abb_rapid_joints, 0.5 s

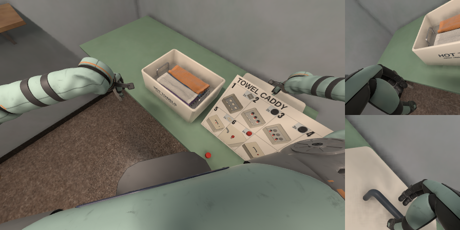R joints 28 92 -63 78 62 -38 94, 387 -677 856, 0 0 -100, 57 -82 0, 39, tips 13 14 104, 17 65 105, 3 66 105. L joints 68 51 -63 123 77 -108 117, 459 110 998, 0 1 -100, -100 0 0, 29, tips 13 -19 104, 18 -60 105, 3 -60 105. Torso joints 295. Base. Camera 97 -17 1404, 45 -12 -88, -22 -97 2
T_ROB_R: MoveAbsJ [27.5,91.7,-63.1,78.3,62.4,-38.4,94.5], vmax, fine, tool0;
T_ROB_R: g_MoveTo 38.6;
T_ROB_R: Set_thumb [12.7,14.3,104.5];
T_ROB_R: Set_index [17.4,65.1,105.2];
T_ROB_R: Set_middle [3.4,65.8,105.1];
T_ROB_L: MoveAbsJ [67.6,51.1,-63.3,122.7,76.8,-107.9,116.6], vmax, fine, tool0;
T_ROB_L: g_MoveTo 28.6;
T_ROB_L: Set_thumb [13.1,-19.0,104.2];
T_ROB_L: Set_index [17.6,-60.1,104.9];
T_ROB_L: Set_middle [3.4,-60.2,105.0];
Set_torso [294.6];
Set_base [0.0,0.0,0.0];

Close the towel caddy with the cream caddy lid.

T_ROB_R: MoveAbsJ [26.7,88.9,-63.1,75.8,59.7,-37.3,95.4], vmax, fine, tool0;
T_ROB_R: g_MoveTo 33.4;
T_ROB_R: Set_thumb [12.8,16.0,104.1];
T_ROB_R: Set_index [17.4,62.8,105.2];
T_ROB_R: Set_middle [3.4,62.5,104.5];
T_ROB_L: g_MoveTo 28.4;
T_ROB_L: Set_thumb [13.1,-19.1,104.1];
T_ROB_L: Set_index [17.5,-59.9,104.8];
T_ROB_L: Set_middle [3.4,-60.1,105.0];
Set_base [-0.1,-0.1,0.0];
